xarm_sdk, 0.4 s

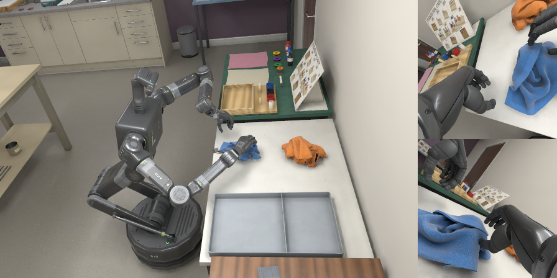R 598 46 71, 28 60 -75, 32 69 66, 40, tips 15 19 124, 21 75 125, 4 74 125, -12 75 122, -28 77 109. L 464 171 94, 0 0 -100, -82 -57 0, 38, tips 15 -20 124, 21 -73 126, 4 -73 125, -12 -74 122, -27 -76 109. Base. Camera 801 -1432 1305, -21 76 -61, 98 17 -13
right.set_servo_cartesian([597.7, 45.8, 71.3, 139.0, 0.1, 155.2])
right.set_gripper_position(353)
right.move_thumb(15.2, 19.4, 124.1)
right.move_index(21.2, 74.6, 125.4)
right.move_middle(4.1, 74.1, 125.1)
right.move_ring(-12.4, 75.1, 121.7)
right.move_little(-27.5, 76.7, 109.0)
left.set_servo_cartesian([464.0, 170.7, 93.9, 179.9, 0.2, -55.0])
left.set_gripper_position(335)
left.move_thumb(14.7, -20.5, 124.2)
left.move_index(20.9, -73.4, 125.7)
left.move_middle(4.1, -73.3, 125.1)
left.move_ring(-12.4, -73.8, 121.7)
left.move_little(-27.4, -75.6, 109.1)
base.move(0.0, 0.0, 0.0)

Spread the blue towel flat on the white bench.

right.set_servo_cartesian([599.2, 48.5, 68.9, 148.0, -0.1, 155.2])
right.set_gripper_position(356)
right.move_thumb(15.3, 19.3, 124.1)
right.move_index(20.9, 74.5, 126.0)
right.move_middle(4.1, 74.3, 125.2)
right.move_ring(-12.4, 74.9, 121.7)
left.move_thumb(14.9, -20.4, 124.2)
left.move_index(20.9, -73.8, 125.2)
left.move_middle(4.1, -73.5, 125.1)
left.move_ring(-12.4, -74.1, 121.7)
left.move_little(-27.3, -75.4, 109.0)
base.move(-0.1, -0.1, 0.0)
